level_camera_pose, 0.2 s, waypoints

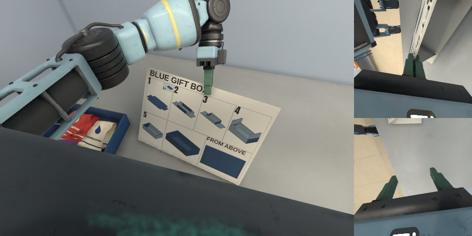R 416 243 187, 1 100 1, 24 -1 97, 81. L 95 358 352, 3 83 -56, 38 51 77, 3. Base. Head 14 55. Camera 615, 0 82 57, 100 0 0
R604561297501600501524499597081 L524590338503583444538551577003 B500500500 E500500

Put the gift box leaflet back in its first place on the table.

R604561297501600500523500597081 L524590338503582443538552577000 E502499
